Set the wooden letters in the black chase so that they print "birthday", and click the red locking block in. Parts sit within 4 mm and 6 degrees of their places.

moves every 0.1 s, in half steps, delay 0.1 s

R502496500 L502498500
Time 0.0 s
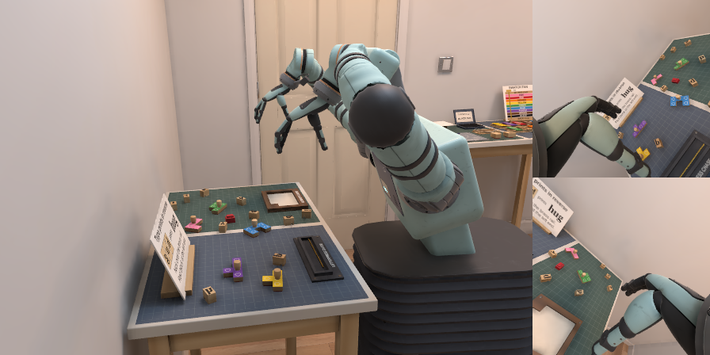C518 R503560575500600500400500501081t513490603i518589604m503590605e561552630 L518557470500600500600500499081t513510603i518411604m503410605e541528396

R504492499e500496500 L504492499
R506478499500500502500e508478499 L506478499500500502500e518476499
R508462499e512460498 L508464499e530454497
R510450498e510450498 L510452498e528446497
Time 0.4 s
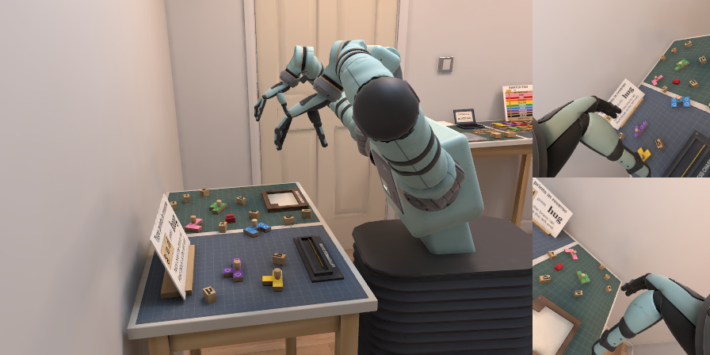C518 R503557575500600500400500501081t513490603i518589604m503590605e562549630 L518554470500600500600500499081t513510603i518411604m503410605e543525396

R508444497e503448495 L508444499e524444500
R502448498e501452496 L504450497500500500500e520448500
R498454500500500502500e506454497 L500454498e518450501
R500460498e508454499 L498458500e516452501
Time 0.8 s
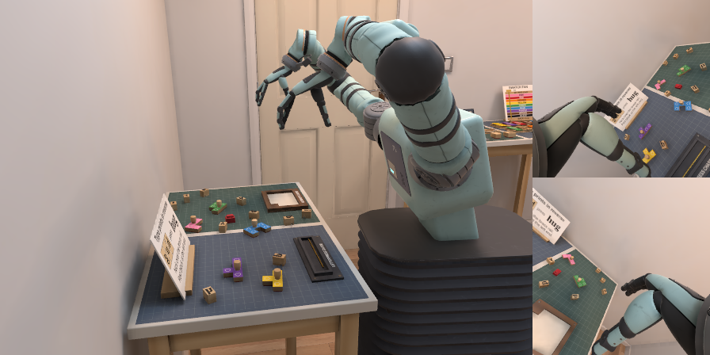C518 R504545575499600500400499501081t513490603i518589604m503590605e565538629 L519543470499600500600501499081t513510603i518411604m503410605e550512396

R502460498500500500500e508454497 L500462500e513456502
R502458500e504456497 L502460498e513456502
R502456498e504456497 L502458498e513454502
R500458498e506452497 L502458498e513454502
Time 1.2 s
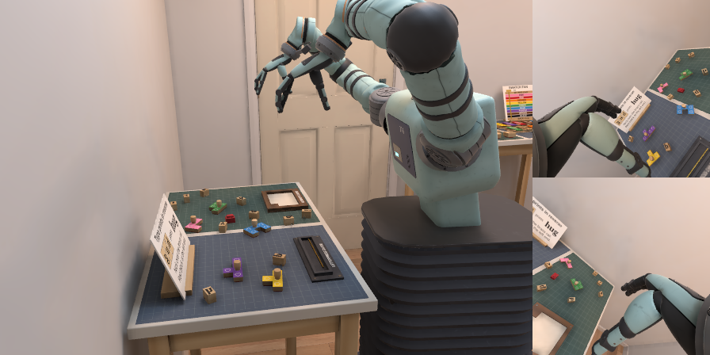C518 R504537575499600500400499501081t513490603i518589604m503590605e567527629 L519534470500600500600500499081t513510603i518411604m503410605e554502396

R500460498500500500500e506454497 L500458500e513454502
R498462500e506456497 L498464498e511456502
R498472500e508458499 L498474498e506460501
R498488498500500498500e504474499 L498486498500500498500e502476502
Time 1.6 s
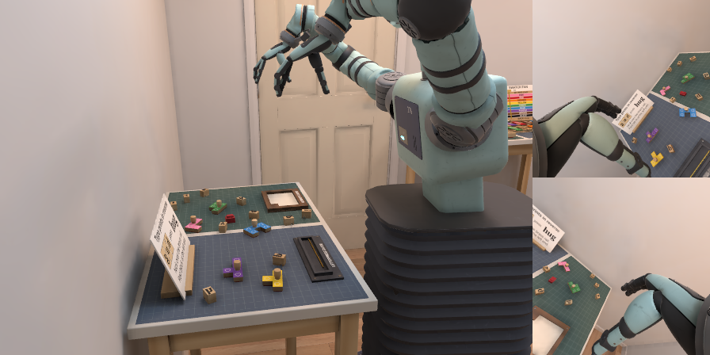C518 R503528575499600500400499501081t513490603i518589604m503590605e569517628 L518525470500600500600500499081t513510603i518411604m503410605e557491397

hold
hold
hold
hold
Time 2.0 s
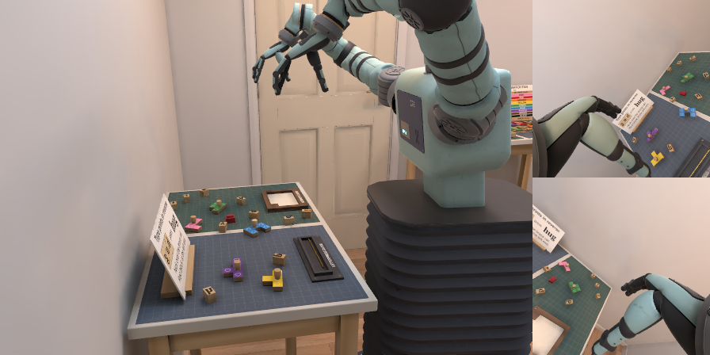C518 R503528575501600500400501501081t513490603i518589604m503590605e569513628 L517525470501600500600499499081t513510603i518411604m503410605e557488397

hold
Rm500499500
Ri498500500m500487500 L504496499
Ri497500500m500460488
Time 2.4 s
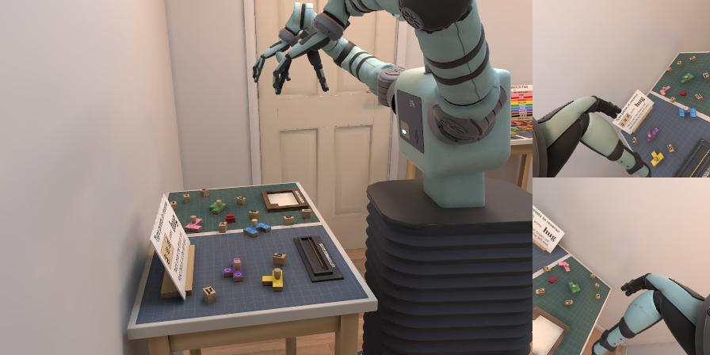C518 R503528575500600500400500501081t513490603i518589604m503589605e570513628 L518525470501600500600499499081t513510603i518411604m503410605e557488397

Ri496500500m501453471
Ri497500500m502464460
Rm502484469
Ri499500500
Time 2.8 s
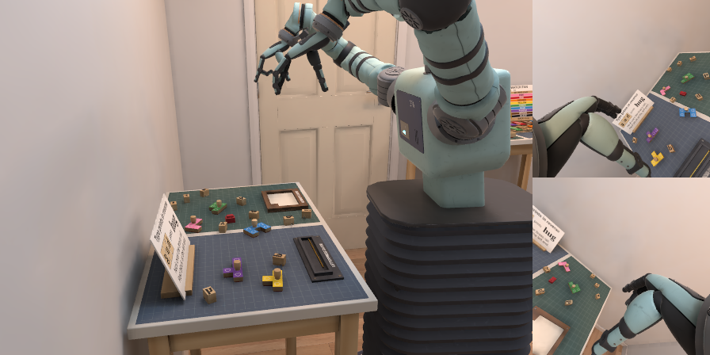C518 R503528575500600500400500501061t513490603i514589604m505538568e569513628 L518525470501600500600499499081t513510603i518411604m503410605e557488397

Rm500499494
hold
R497508496500502500500t500505501i500495501m500500499
R491528494500504500500t500511501i500489501
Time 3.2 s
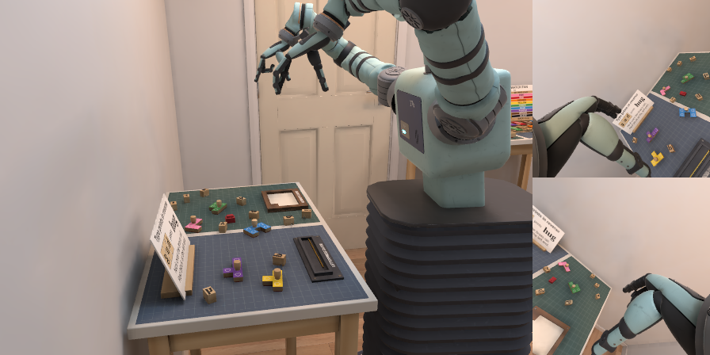C518 R503528575500600500400500501061t513490603i513589604m505537562e569513628 L518525470501600500600499499081t513510603i518411604m503410605e557488397

R484550489500510502500t500512501i500489501
R475574484500518502500t500513500i500488500
R470590479500522500500t500512500i500487500
R467596477500526500500t500501500i500498500
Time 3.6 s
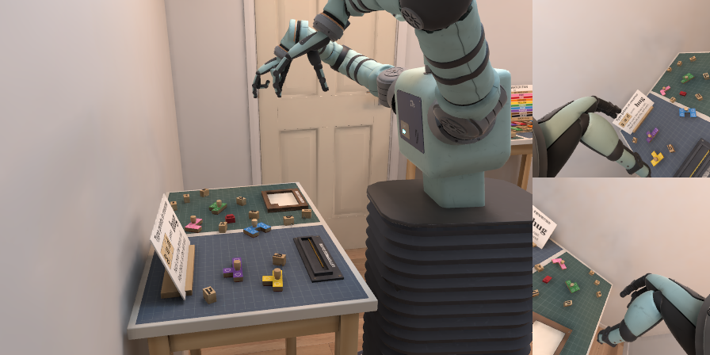C518 R498542572500600500401500511039t513504605i513574605m505537562e566517628 L518525470501600500600499499081t513510603i518411604m503410605e557488397

R465598478500528500500t500514499i500487499m500500499
R465600478500530502500t500502500i500498500m500499500
R466600480500532502500t500503500i500497500m500500501
R466600480500532502500t500508499i500492499m499500500
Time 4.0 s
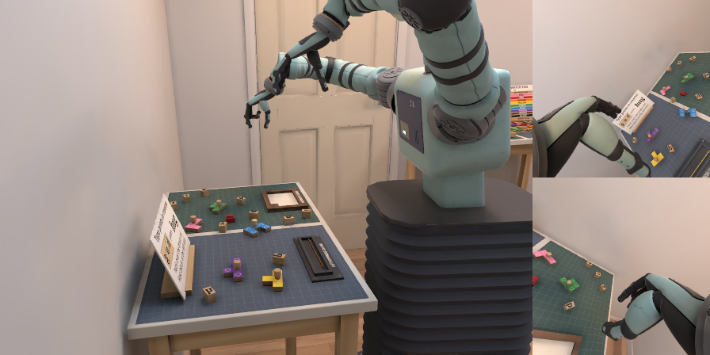C518 R489566568500600500406500533026t513512604i513565605m505536562e554526624 L518525470501600500600499499081t513510603i518411604m503410605e557488397

R466602480502532502500t500501500i500501500m500501500
R465600478500530500500i500502500
R465600478500528500500
R466602480500526502500
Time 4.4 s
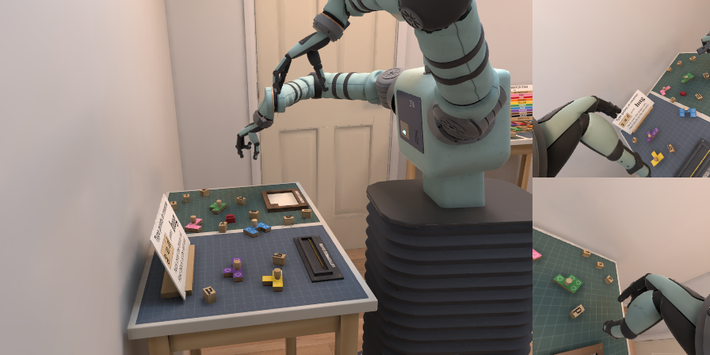C518 R480592562501600500418501557025t513514604i513565605m505537562e540541612 L518525470501600500600499499081t513510603i518411604m503410605e557488397

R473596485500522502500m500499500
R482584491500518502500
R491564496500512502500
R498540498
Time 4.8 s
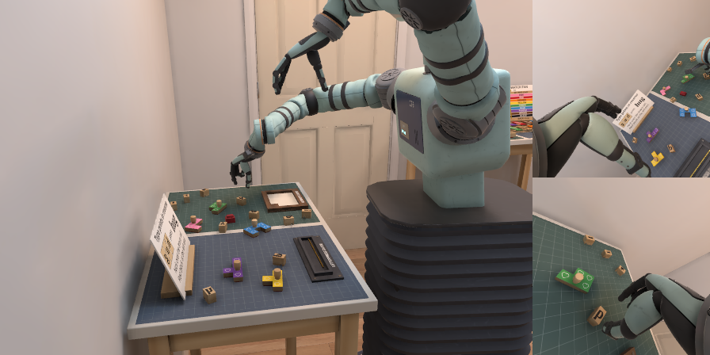C518 R475610560500600500426500567025t513513604i513566605m505536562e536551605 L518525470501600500600499499081t513510603i518411604m503410605e558488397

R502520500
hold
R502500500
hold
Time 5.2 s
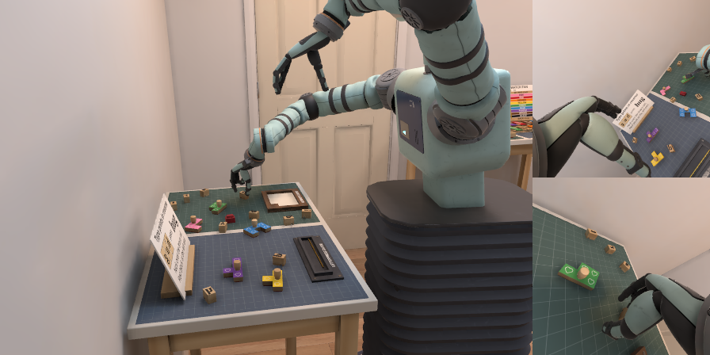C518 R475614560500600500426500568025t513513604i513566605m505536562e536554604 L518525470501600500600499499081t513510603i518411604m503410605e558488397

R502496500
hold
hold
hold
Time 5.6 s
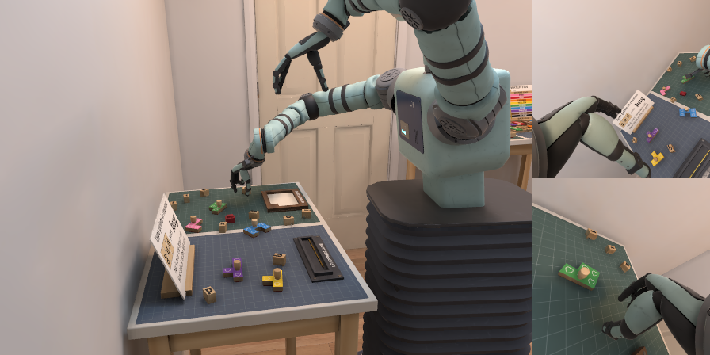C518 R475614560500600500426500568025t513513604i513566605m505536562e536554604 L518525470501600500600499499081t513510603i518411604m503410605e558488397

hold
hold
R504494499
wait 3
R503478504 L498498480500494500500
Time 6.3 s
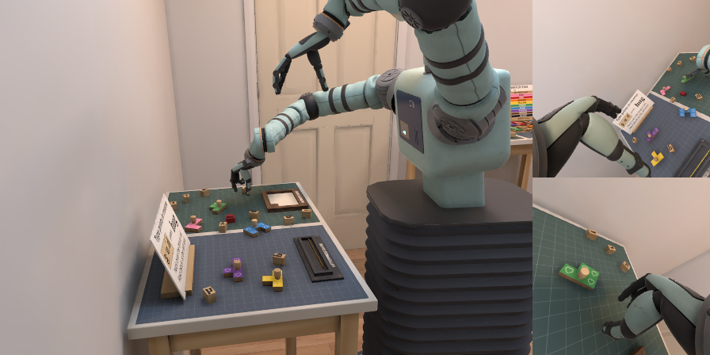C518 R475614560500600500426500567025t513513604i513566605m505536562e536554604 L518525470501600500600499499081t513510603i518411604m503410605e558488397

R504460509 L492498455500484500500
R506458535 L485496430500472502500
R508464564 L482496410500462502500
R509480584500502500500 L480494400498452500500
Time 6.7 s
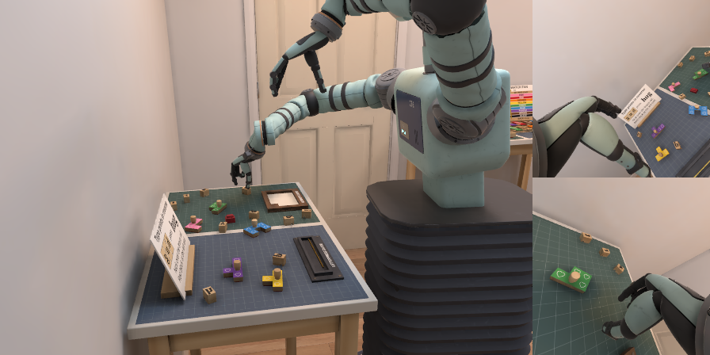C518 R476608564500600500426499567025t513513604i513566605m505536562e537550607 L515525461500600501599500511081t513510603i518411604m503410605e561490392

R510500590 L479494396498444500500
R509522574500502500500 L477496394498442502500
R507536550 L475496395498444500500
R504534524 L477496398498450500500
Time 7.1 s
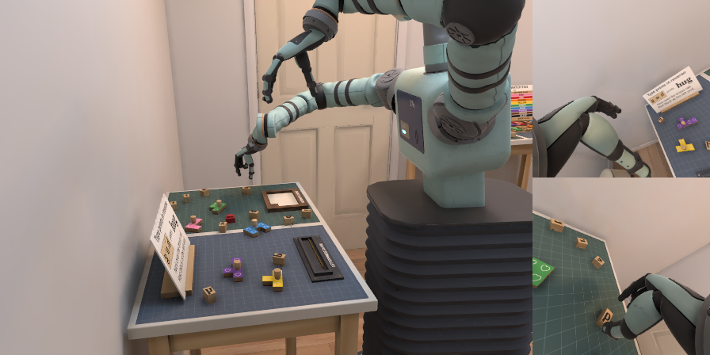C518 R478608581500600500427500568025t513513605i513566605m505536562e547548618 L510524438500600501587500549081t513510603i518411604m503410605e569493386

R501524506 L481498406496458501500
R502510500 L485498428496470501500
L491498451498480502500
L498496476
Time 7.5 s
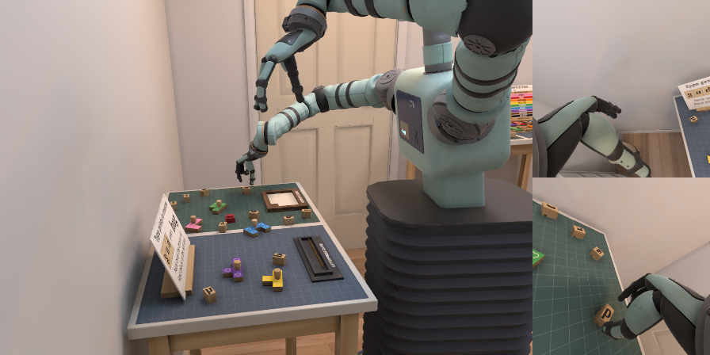C518 R478614584500600500427500569025t513513605i513566605m505536562e548551619 L505525418500600500568500574081t513510603i518411604m503410605e572496383

L501496494498498500500
hold
hold
hold
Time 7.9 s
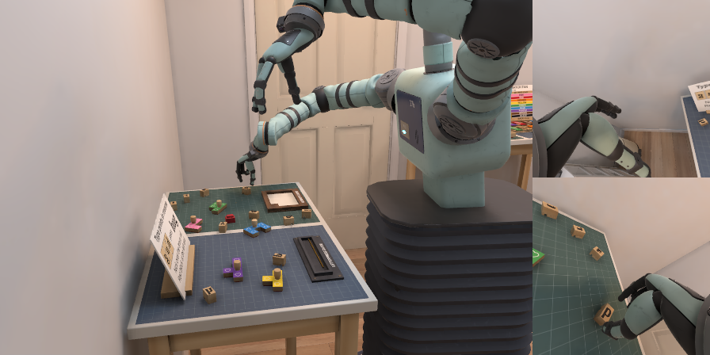C518 R478614585500600500427500569025t513513605i513566605m505536562e548551619 L504525415500600500564500576081t513510603i518411604m503410605e572497382

hold
hold
L504494501
L506494501
hold
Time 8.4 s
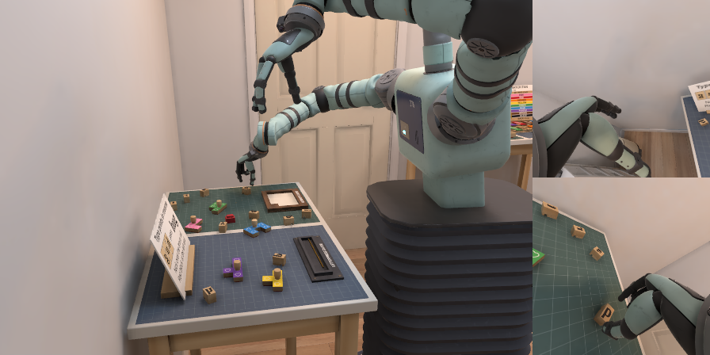C518 R478614585500600500427500569025t513513604i513566605m505536562e548551619 L504524415500600500565501576081t513510603i518411604m503410605e572497382

hold
L502496500
hold
R502502500t500505500i500495500
R502510500
R502518500t500505500
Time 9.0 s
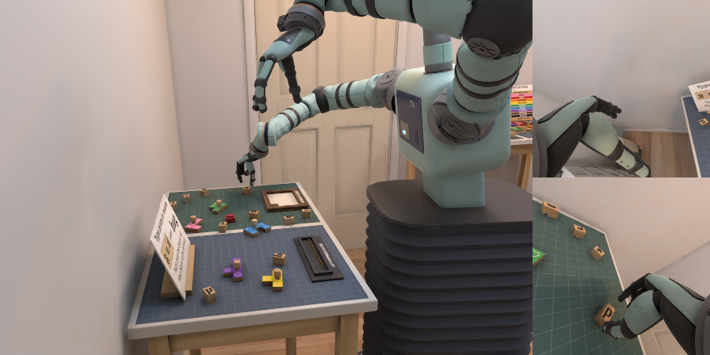C518 R478615584500600500427500569022t513515605i513564605m505536562e548551618 L504524415500600500565501576081t513510603i518411604m503410605e572496382

R502520500t500504500i500496500
R502516500t500504500i500496500
R502510500t500504500i500496500
R502504502t500504500i500496500
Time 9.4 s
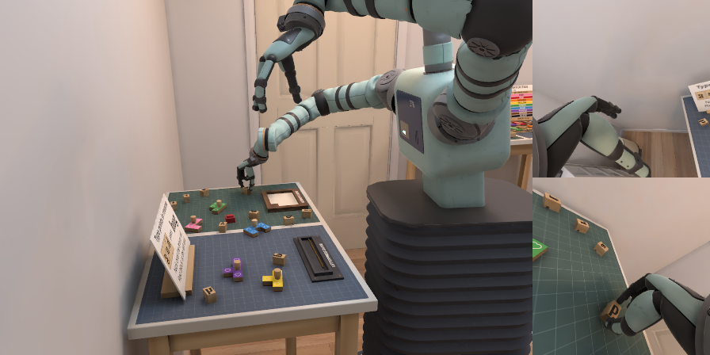C518 R478619584500600501427500569015t513520605i513559605m505536562e548553618 L504524415500600500565501576081t513510603i518411604m503410605e572497382

Rt499500500i499500500
R502498500t500505499i500496499
Rt501510497i501490497m500500498
R502490500t501513496i502487496m500500497
R502472500
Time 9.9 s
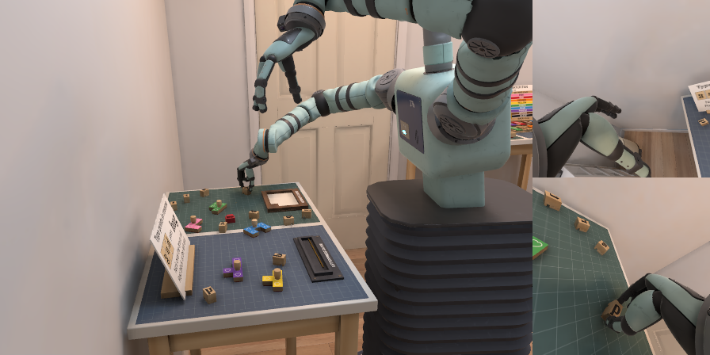C518 R478620584500600500427500569012t513522604i513557605m505536561e548554618 L504524415500600500565501576081t513510603i518411604m503410605e572496382

R506456491500490500500t501513497i502487497m500500497
R513444473500468500500m500500497
R524448453500448500500
R534470433500430498500m500500497
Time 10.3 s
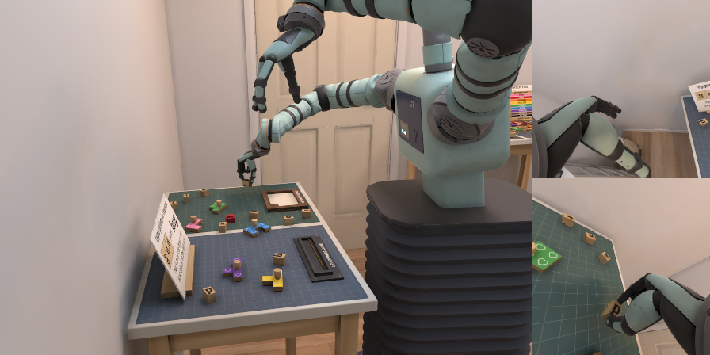C518 R480610580500600501417499556012t513522604i513557605m505536557e550550620 L504524415500600500565501576081t513510603i518411604m503410605e572496382

R539490422500420498500
R536496420498416500500e512492510
R535498424498414500500m500501498
R534498431500414500500
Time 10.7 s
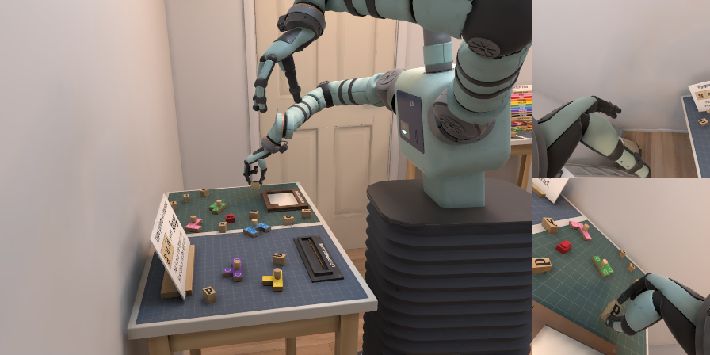C518 R488608563500600501400500498012t513522604i513557605m505536555e553547623 L504524415500600500565501576081t513510603i518411604m503410605e572496382

R533498433498416500500
R531496435498416500500
R531496437498416500500
R529498438498414498500
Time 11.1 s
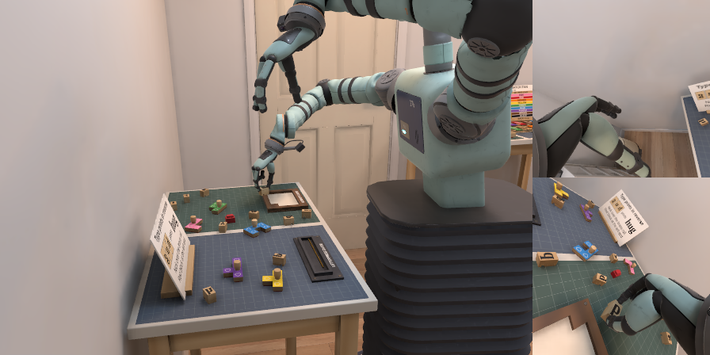C518 R494608549499600501421500438012t513522604i513557605m505537554e553545623 L504524415500600500565501576081t513510603i518411604m503410605e572496382

R527498438500414498500
R527498438500416500500
R529498438498416500500
R529496438498416500500
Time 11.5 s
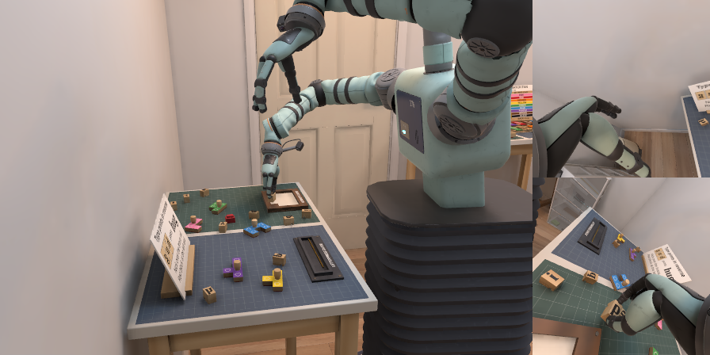C518 R500608535500600501475501403012t513522604i513557605m505537554e545545617 L504524415500600500565501576081t513510603i518411604m503410605e572496382

R531496437500416500500
R531496437500416500500
R531498437500416500500
R531498435500416500500
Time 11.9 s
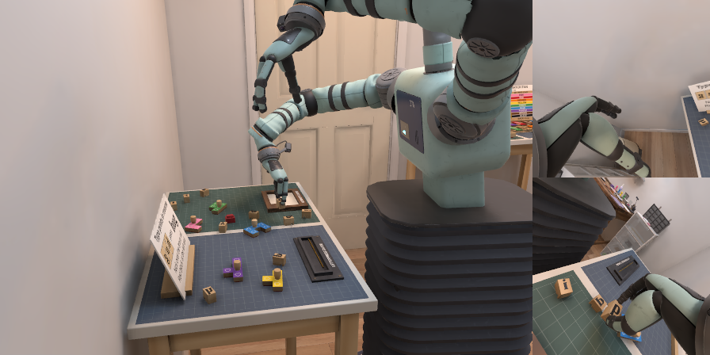C518 R507608519500600500547500412012t513522604i513557605m505537554e532552599 L504524415500600500565501576081t513510603i518411604m503410605e572496382

R533496433500418500500
R534496431500418500500
R536498428500418500500
R537498424500416502500
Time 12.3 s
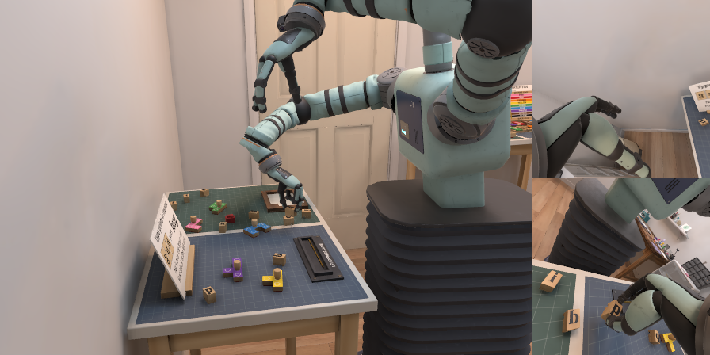C518 R513608505500600499587499450012t513522604i513557605m505537554e525554582 L504524415500600500565501576081t513510603i518411604m503410605e572496382

R537498424500422502500
R536500428500434502500
R530506444500450502500
R519514470500472500500
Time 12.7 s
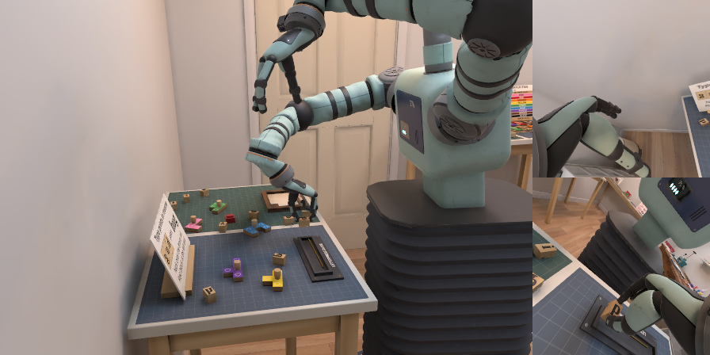C518 R521609488500600500600500504012t513522604i513557605m505537554e522553554 L504524415500600500565501576081t513510603i518411604m503410605e572496382

R508514490500488500500
R504506499
hold
hold
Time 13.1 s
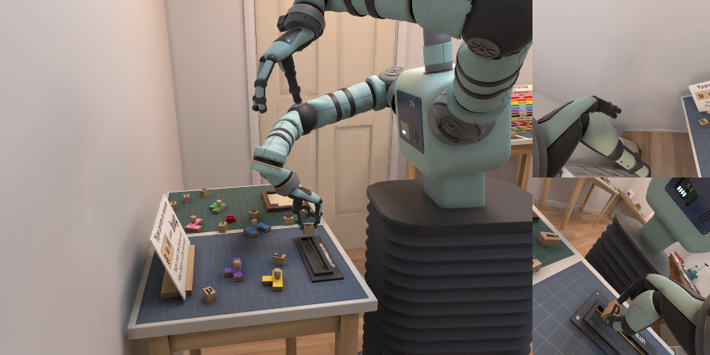C518 R522612486501600500599499513012t513522604i513557605m505537554e524555546 L504524415500600500565501576081t513510603i518411604m503410605e572496382

hold
hold
hold
hold
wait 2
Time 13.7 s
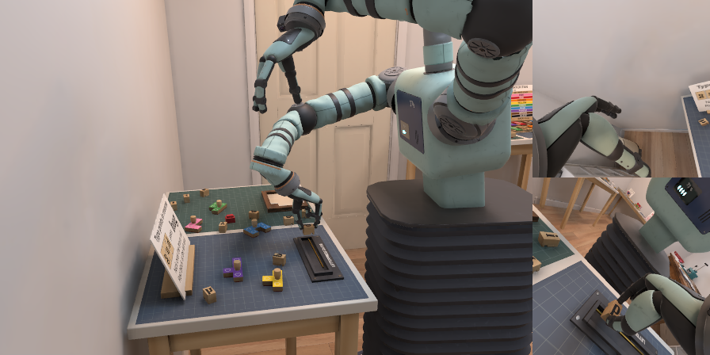C518 R522612486500600500599500513012t513522604i513557605m505537554e524555546 L504524415500600500565501576081t513510603i518411604m503410605e572496382

R501498504
hold
hold
R503504504498500509500
R503512504497500517500e498502513
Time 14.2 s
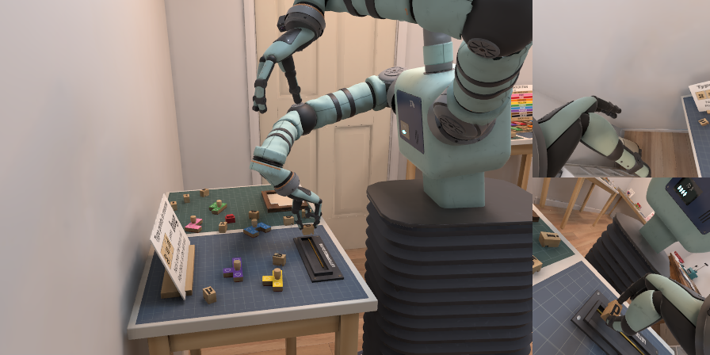C518 R522613486498600499599502513012t513522604i513557605m505537554e524555547 L504524415500600500565501576081t513510603i518411604m503410605e572496382

R505514503498500521500e498502513
R507512503497500519500e500506510
R505510503e501506506
R504506501
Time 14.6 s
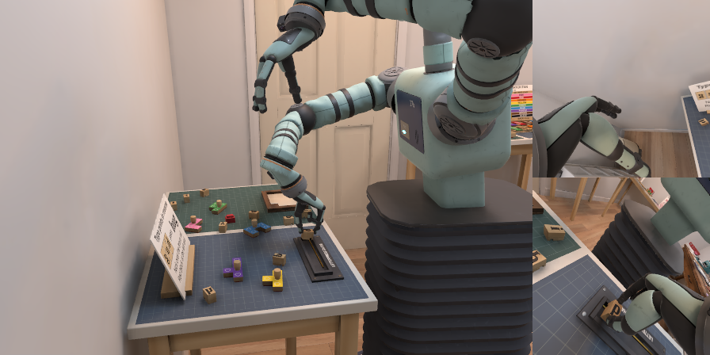C518 R522616486486599498598514513012t513522604i513557605m505537554e523555549 L504524415500600500565501576081t513510603i518411604m503410605e572496382

R504502501
R505500503
R503502504501500494500
R499504504502500487500t502513497m500501499
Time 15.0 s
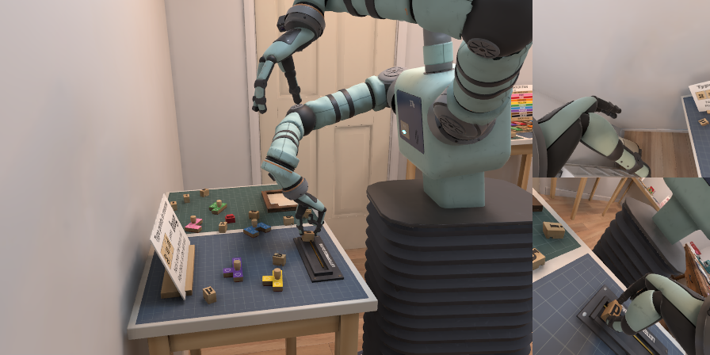C518 R523617486487599498598513513012t513522604i513556605m505537554e523556550 L504524415500600500565501576081t513510603i518411604m503410605e572496382

R497504505503500481500
R495504505502500479500
R497502507501500486500
R501500506
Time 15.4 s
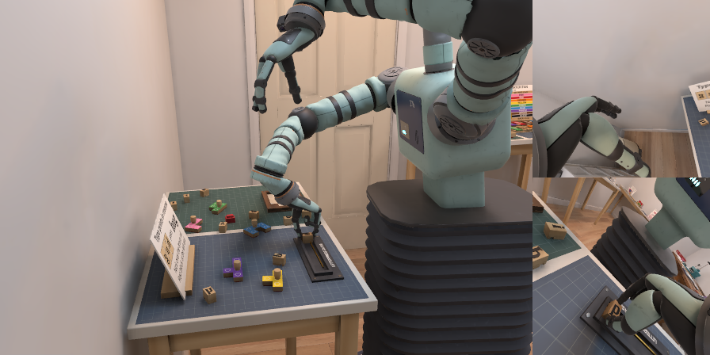C518 R522618487501600500599500513013t513522605i513556605m505538553e524558546 L504524415500600500565501576081t513510603i518411604m503410605e572496382

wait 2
Rt502510498i501491498
R502496502t500504499i500497499
Rt500499500i500501500
Rt500499500i500501500
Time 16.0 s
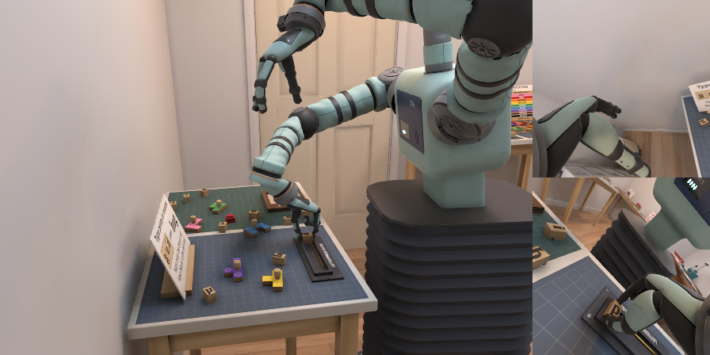C518 R522618487502600500599498513014t513521605i513557605m505538553e525558546 L504524415500600500565501576081t513510603i518411604m503410605e572496382

R502496502t500498500i500502500
R502492502t500498500i500502500
R502484502t500494500i500505500m500499501
R502474502t500493500i500507500m500499504
R503462504m500500505
